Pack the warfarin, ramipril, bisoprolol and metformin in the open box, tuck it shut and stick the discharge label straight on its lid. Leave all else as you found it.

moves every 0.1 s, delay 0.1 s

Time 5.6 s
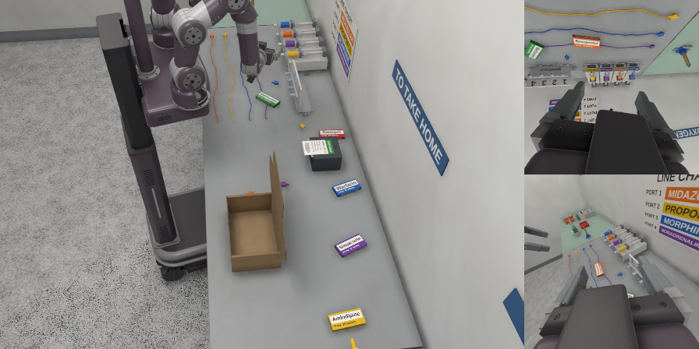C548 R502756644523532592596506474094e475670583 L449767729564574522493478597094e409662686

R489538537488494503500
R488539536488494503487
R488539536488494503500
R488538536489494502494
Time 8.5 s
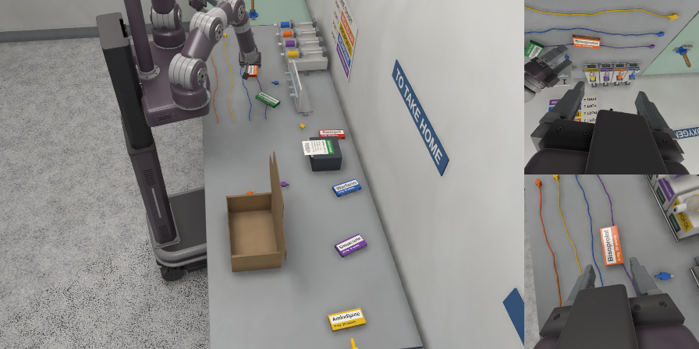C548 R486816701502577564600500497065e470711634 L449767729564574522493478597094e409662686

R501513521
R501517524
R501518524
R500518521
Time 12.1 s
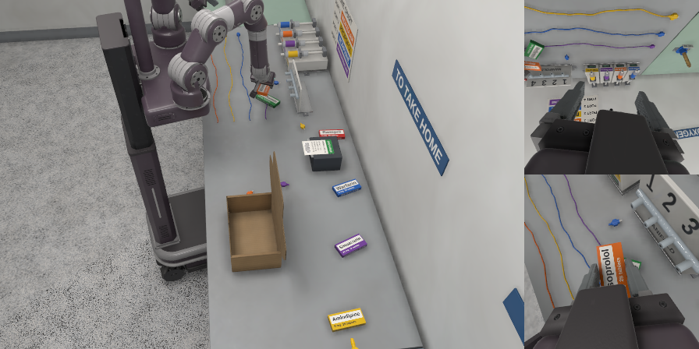C548 R502811655510579560596507474048e487696612 L449767729564574522493478597094e409662686

R498494439499507501500
R497494439499507501500
R496494439498508501500
R495495440498508501500
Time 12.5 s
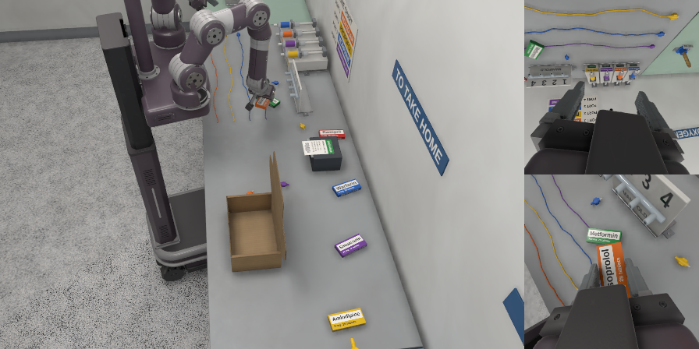C548 R502808630516580557593508463048e492692596 L449767729564574522493478597094e409662686

R493495440498508501500
R492495440498509501500
R491495440498509501500
R490496440498508502500
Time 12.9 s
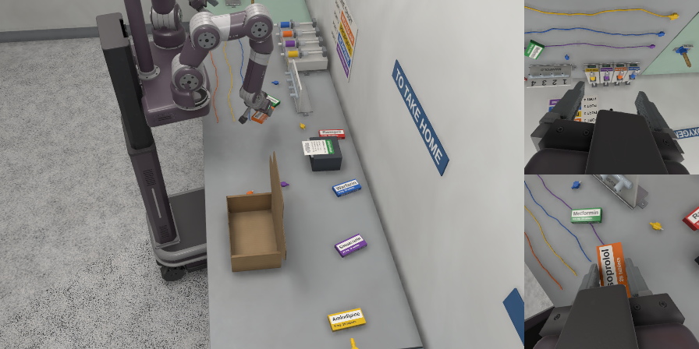C548 R499806606521582554588509452048e494689575 L449767729564574522493478597094e409662686

R489496441498508501500
R488496440498509501500
R488495441498509501500
R488495441498509502500
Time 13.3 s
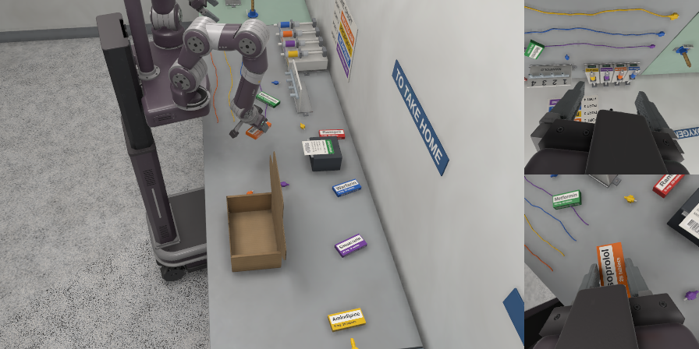C548 R495804581526583549581509442048e489687548 L449767729564573522493478597094e409662686

R487496441498509502500
R487496441497509501500
R488496441497509501500
R488496441498509501500
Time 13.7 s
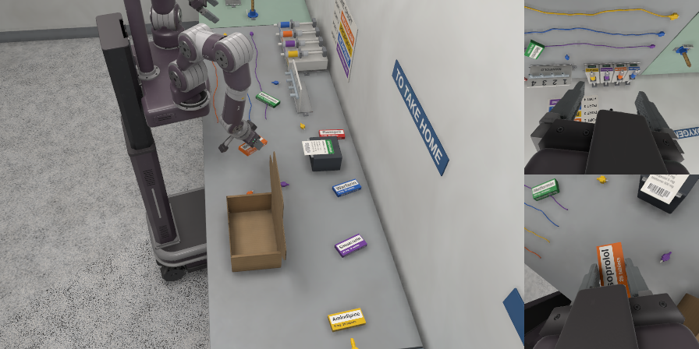C548 R490802557531584544573508432048e476684527 L449767729564573522493478597094e409662686

R488496441498509501500
R488496440498510501500
R489497441498510501500
R489497441498510501500
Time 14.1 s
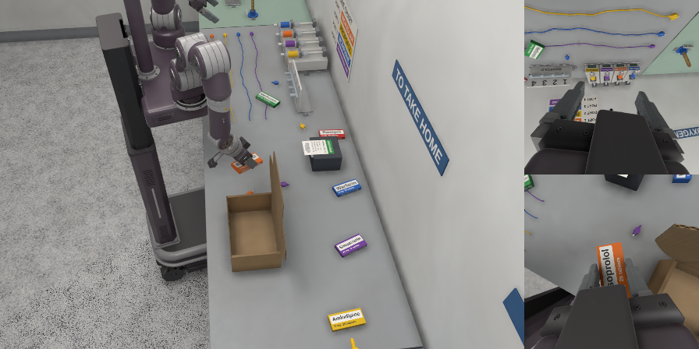C548 R486800532536585538563507423048e462681514 L449767729564573522493478597094e409662686

R490496439497511501500
R492496440497511501500
R494497440498511501500
R496498439498512500500
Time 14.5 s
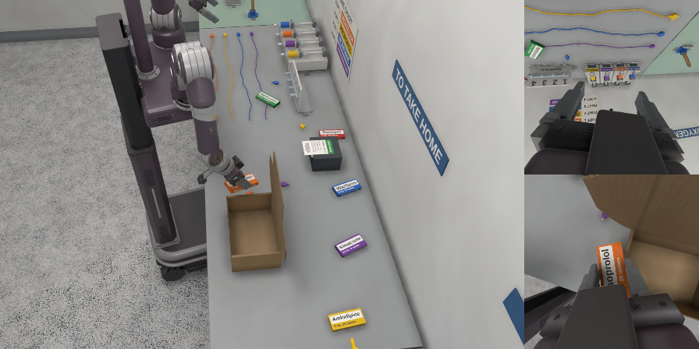C548 R482799507540587530551506414048e453682508 L449767729564573522493478597094e409662686

R498498439498513500500
R502499440497513500500
R506500441497514499500
R510501447497516499500
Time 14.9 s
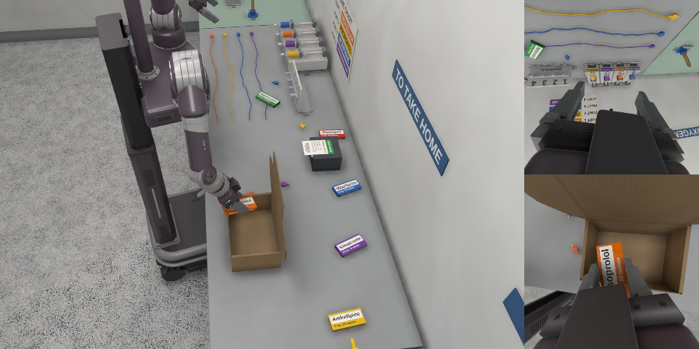C548 R481798482544587520535504406048e449687503 L449767729564573522493478597094e409662686

R513503454497516498500
R513503469498513498500
R510502483498509499500
R506501493
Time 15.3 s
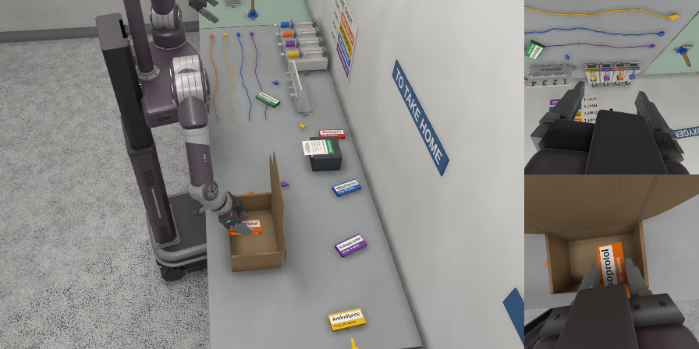C548 R486800463549587509515501401048e450694499 L449767728564573522493478597094e409662686

R502499498499502500500
hold
hold
hold
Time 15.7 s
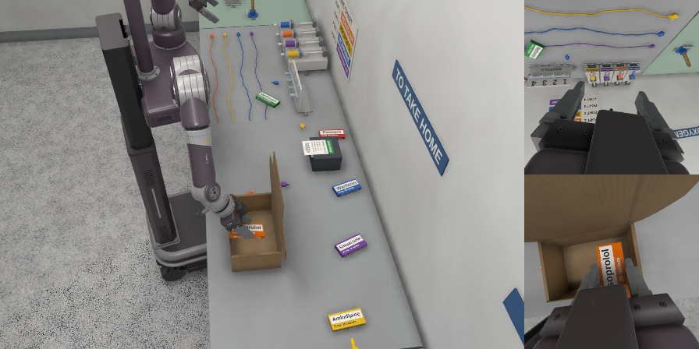C548 R487800461549587505511500401048e451694498 L449767729564573522493478597094e409662686

hold
R501499502
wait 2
R500499502
hold
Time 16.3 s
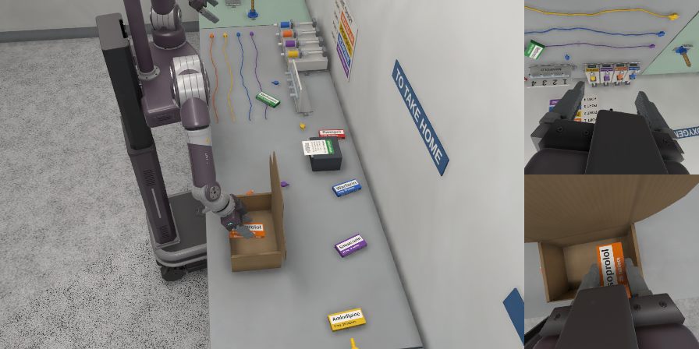C548 R488800461549587505511500401048e451694498 L449767729564573522493477597094e409662686

hold
R502502505
R504507509
R507516512
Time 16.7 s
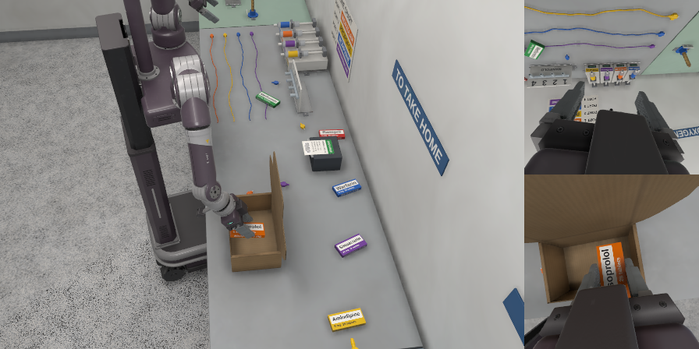C548 R488801463550587505511500401048e451694499 L449767729564573522493477597094e409662686

R510524512
R512531509
R512536505
R510537503
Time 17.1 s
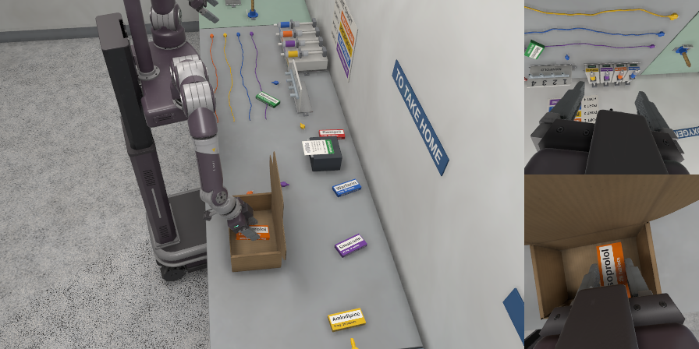C548 R493812467549587506511500401048e454700497 L449767729564573522493478597094e409662686

R508533502
R505528501
R502522500
R500518501
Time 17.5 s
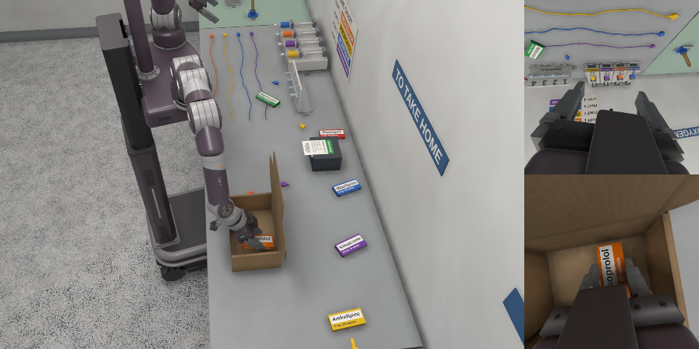C548 R496826467549587506511501401048e458713494 L449767728564573522493478597094e409662686

R500513501
R500508500
R500506501500501500511
hold
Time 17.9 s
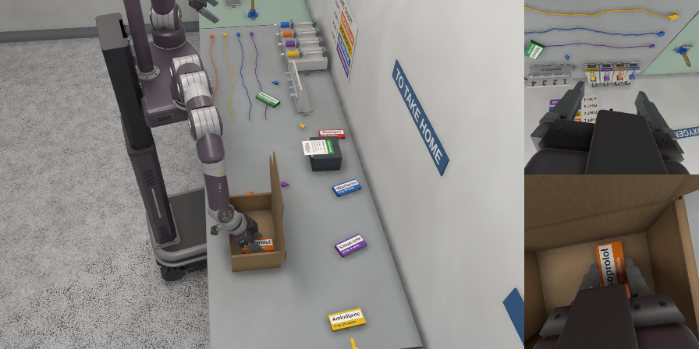C548 R496831467550587506511500401049e458719493 L449767729564573522493478597094e409662686

hold
R500499500
hold
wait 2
R499493501
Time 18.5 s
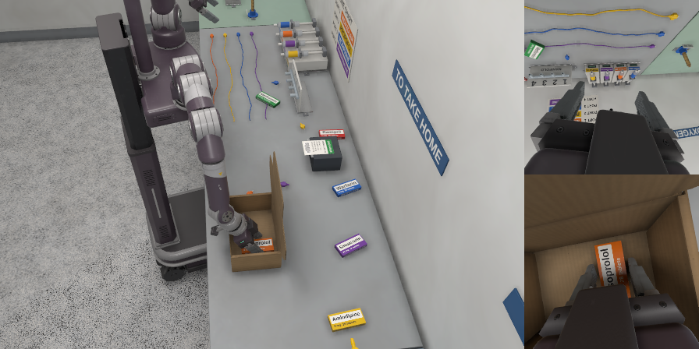C548 R496832467550587505510500400059e458720493 L449767729564573522493477597094e409662686

R498486501
R496477502501500499500
R494470504503500499500
R488465510507499498500
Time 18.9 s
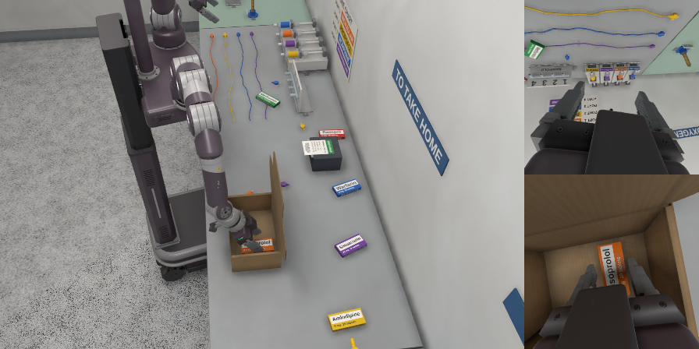C548 R494825467550586506510501400059e457715493 L449767729564573522493477597094e409662686

R484464518510499497500
R480466529511499497500
R479470540511499497500
R483476548509499497500
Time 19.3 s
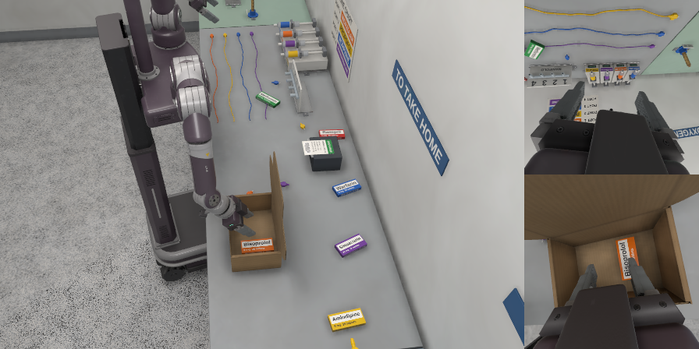C548 R487811476553583517511514401059e451702495 L449767728564573522493477597094e409662686

R489481553507499498500
R497487556505498499500
R502490558
R507493557502498499500
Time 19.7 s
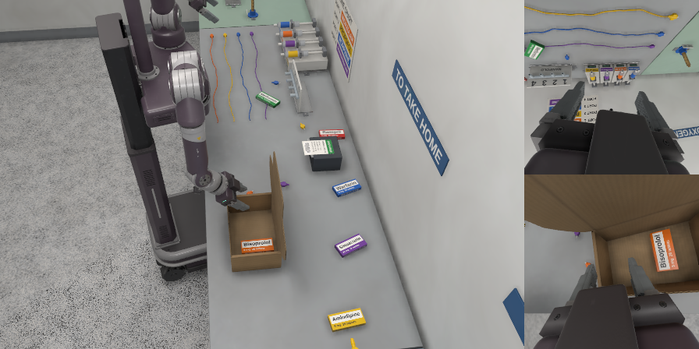C548 R484804498555580524512521403059e448692501 L449767729564573522493477597094e409662686

R510494556
R514496557e520493513
R517497556e526496514
R520498555500499499500e532500517
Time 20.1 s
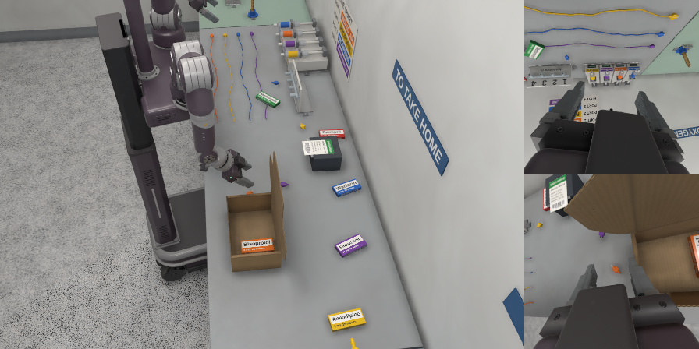C548 R488802521556579526513522403059e454687507 L449767729564573522493477597094e409662686

R522499554499499499503
R524500553
R526501552499499500500
R527501551499499499500
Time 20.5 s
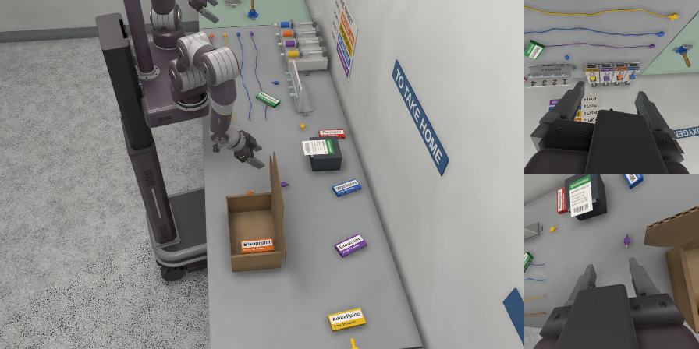C548 R498801542556579525514521403062e469687516 L449767729564573522493477597094e409662685

R528501549498499499500
R530502549
R532503548498500499500
R534503546498500499500
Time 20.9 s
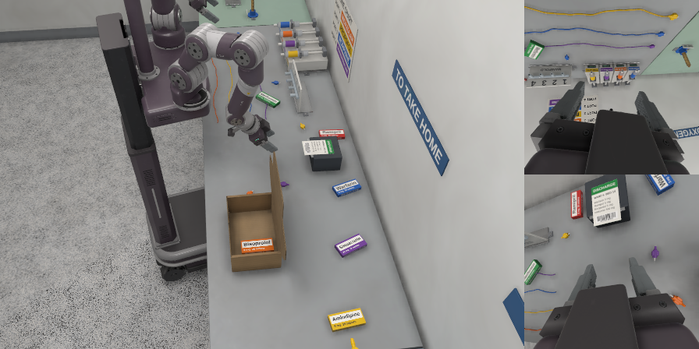C548 R510803563555580523514518403062e489689539 L449767729564574522493477597094e409662685

R535504545498500499500
R536504544497500499500
R537505542497501499500
R539506540497501499500
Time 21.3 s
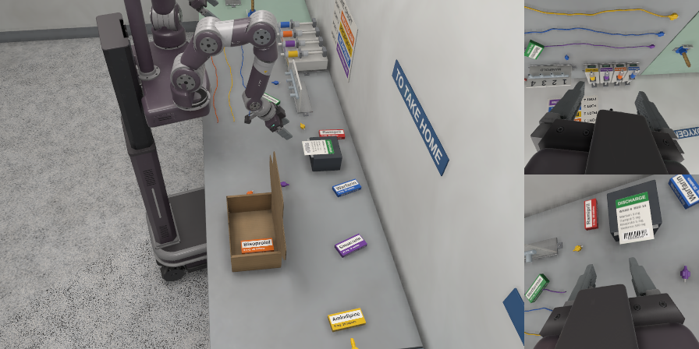C548 R524805581556581519514513402062e498689567 L449767729564574522493478597094e409662685

R540508538497501499500
R542509535497502499500
R543511531496503499500
R542514525495504498500
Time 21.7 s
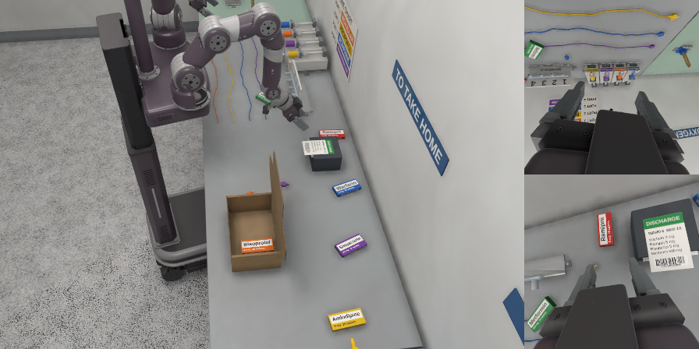C548 R542809596557581513511508401062e500693585 L449767729564574522493478597094e409662685

R539516519495505498500
R530514511496504498500
R519510505497503499500
R509505501498502499500
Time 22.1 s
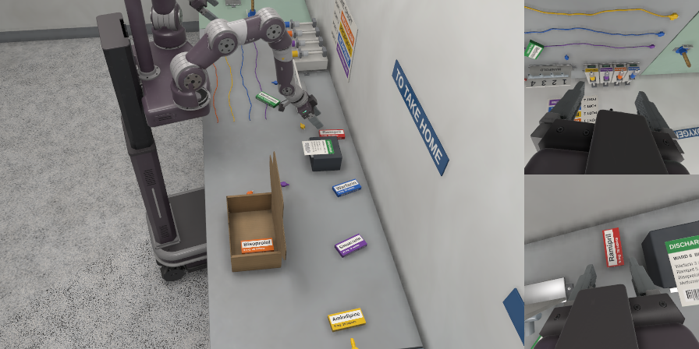C548 R557816604559580504505501400062e503702594 L449767729564574522493478597094e409662685

R503501499
hold
hold
hold
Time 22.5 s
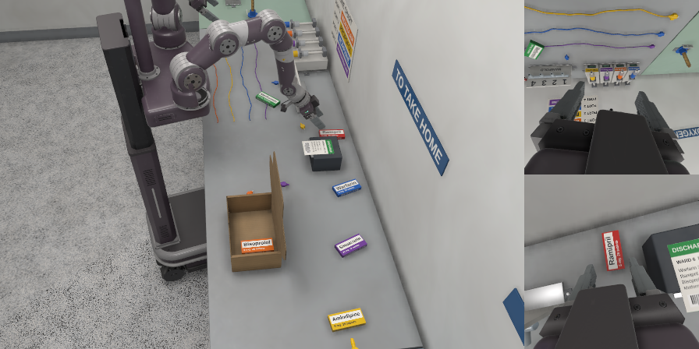C548 R558816604560580502504500400062e504704595 L449767729564574522493478597094e409662686

hold
R500500498
R499499497
hold
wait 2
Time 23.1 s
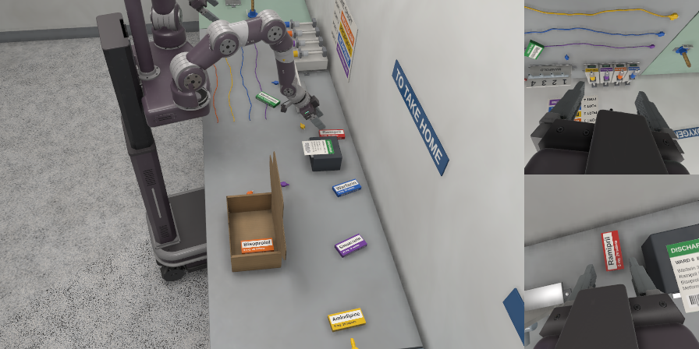C548 R558816603560580502504500400062e504704595 L449767729564574522493478597094e409662686

R504504499
R509508498500500500497
R516515497
R521519497
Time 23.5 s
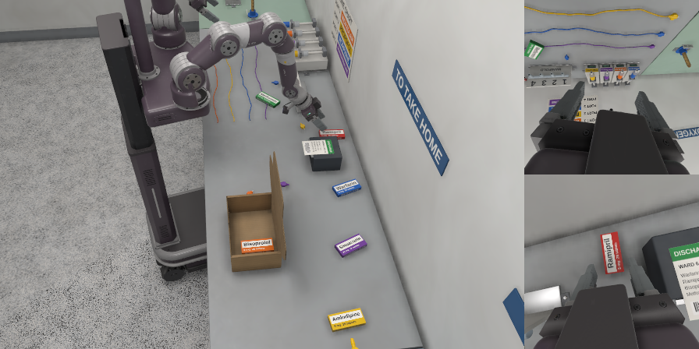C548 R561819603560580502504499400059e505706594 L449767729564574522493478597094e409662686

R521521498
R519521498
R516518499
R512515499501500500497
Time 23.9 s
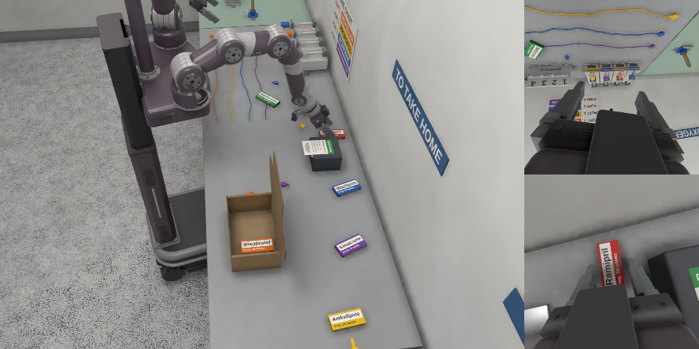C548 R570829602560580502504499400059e509717593 L449767729564574522493478597094e409662686

R508509500
R504505500
R501502500500500499497
hold
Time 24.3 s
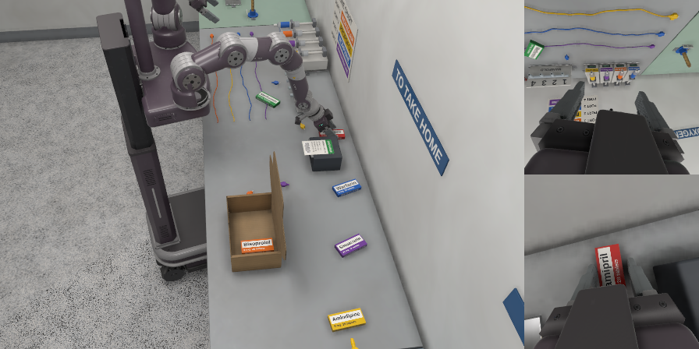C548 R573833602560580502504500400053e511723592 L449767729564574522493478597094e409662686

R499499499500500500497
hold
R500499499500500500497
hold
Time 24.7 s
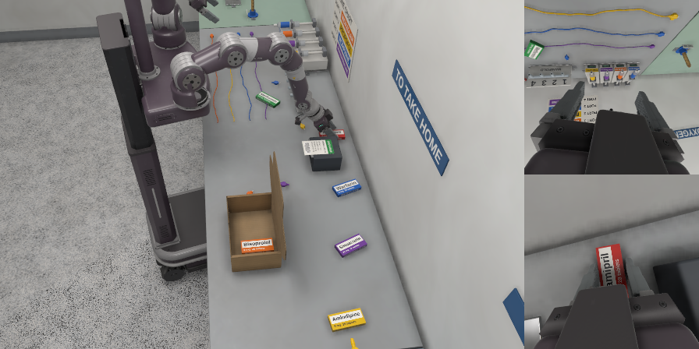C548 R573833602560580502504500400047e511723592 L449767729564574522493478597094e409662686

R499499499500500500497
hold
R499499500500500500497
hold
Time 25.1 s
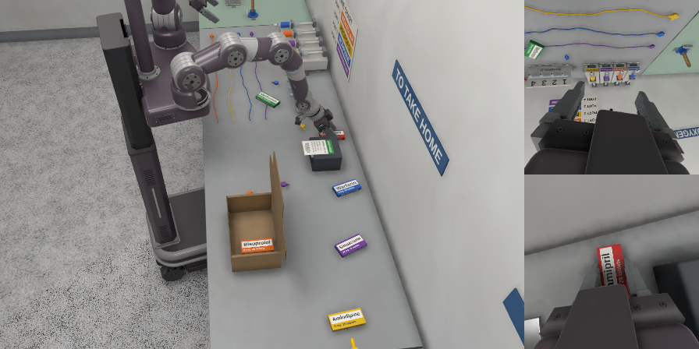C548 R573833602560580502504500400045e511723592 L449767729564574522493478597094e409662686

hold
R499499499500500500497
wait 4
R499494499
R498487499
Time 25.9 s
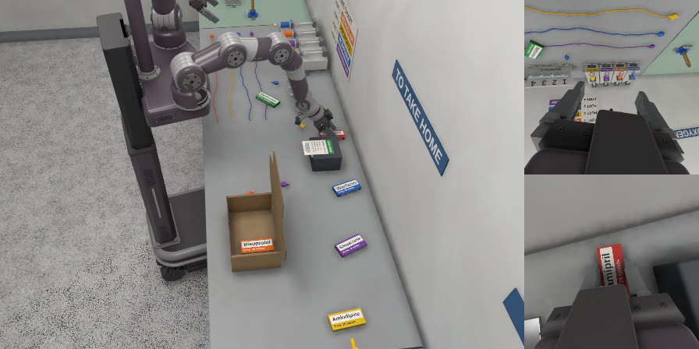C548 R573833602560580502504500400045e511723592 L449767729564574522493478597094e409662686

R497477498502500500500
R495470497504499502500
R491465494507498503500
R486464489508498504500
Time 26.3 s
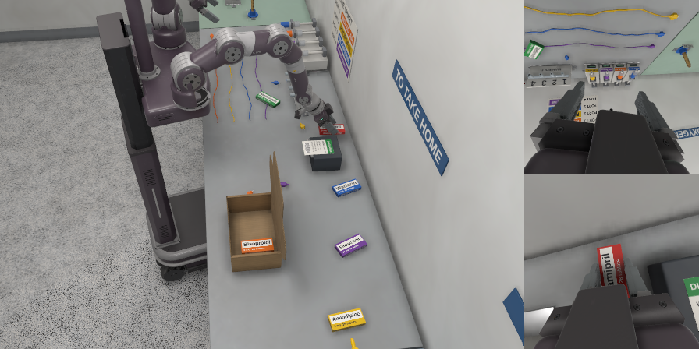C548 R572822602559581506505504400045e510715591 L449767729564574522493478597094e409662686

R478466484508498505500
R472469479508498505500
R467473475507498504500
R462476472506497503500
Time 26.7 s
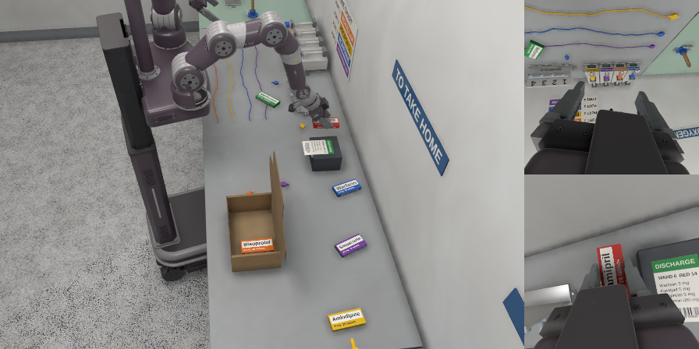C548 R562808595554583517507516401045e505698582 L449767729564574522493478597094e409662686

R459479471505497503500
R457482470504498503500
R456485470503498502500e487478472 Le500500499
R456487470502498501500
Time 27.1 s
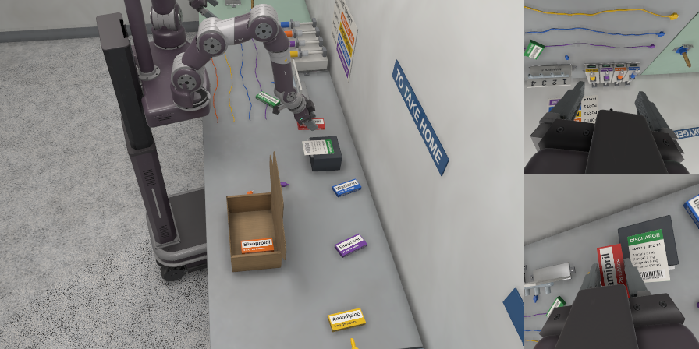C548 R545800583550583524510523403045e499686570 L449767729564574522493478597094e409662686

R456489469501498501500
R455491469501498501500
R454492468501498501500
R454494467500498501500
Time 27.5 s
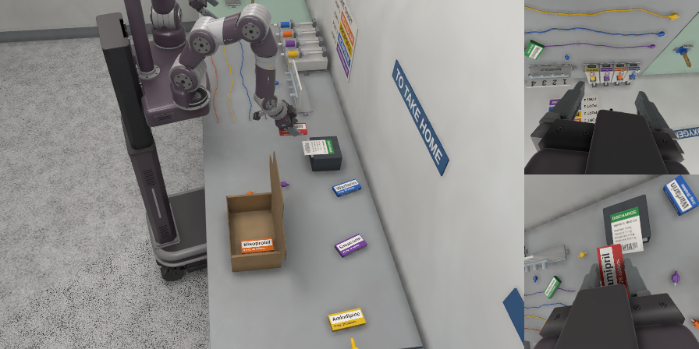C548 R527795570549583528512525404045e492679557 L449767729564574522493478597094e409662685

R455495467499498500500
R455497466499498500500
R457498465499498500500
R457499463498498500500
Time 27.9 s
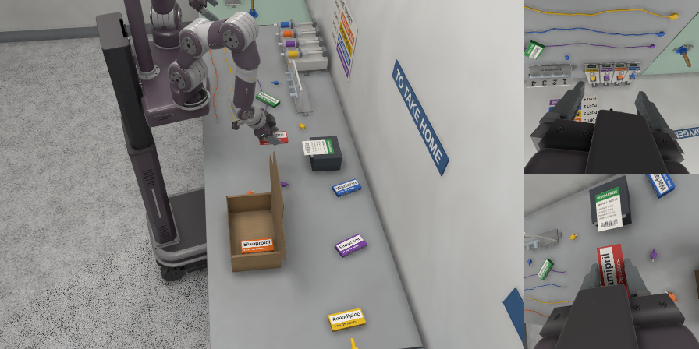C548 R508793556548583529515525404045e482676541 L449767729564574522493478597094e409662685

R459500462497499500500
R461502460497499500500
R463503458497499500500
R467503456496499499500
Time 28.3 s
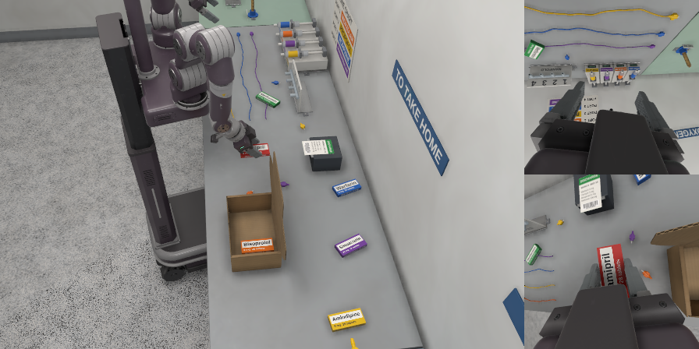C548 R492793540549583527518521404045e466676525 L449767729564573522493478597094e409662685

R471504452495500499500
R475505449495500500500
R481505448495500500500
R488506446494501500500
